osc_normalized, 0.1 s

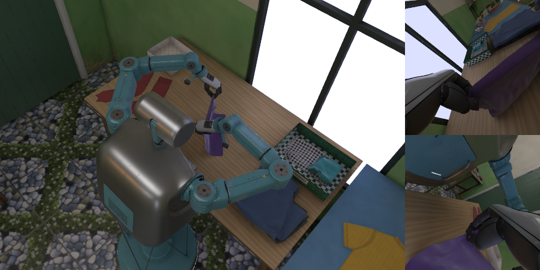R 383 34 182, 22 28 -93, -51 85 13, 0, tips 14 44 122, 21 55 124, 5 54 124. L 579 156 182, 2 -3 -100, -52 85 -4, 0, tips 15 -45 122, 22 -56 125, 4 -53 124. Base. Camera -347 -609 1538, 43 38 -82, 69 -72 3

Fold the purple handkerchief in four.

[-0.033, 0.053, -0.059, 0.006, 0.003, 0.000, 1.00, 0.000, 0.000, 0.000, 0.000, 0.000, 0.000, 0.000, 0.000, 0.000, -0.033, 0.053, -0.057, 0.000, 0.000, 0.000, 1.00, 0.000, 0.000, 0.000, 0.000, 0.000, 0.000, 0.000, 0.000, 0.000, 0.000, 0.000, 0.000]
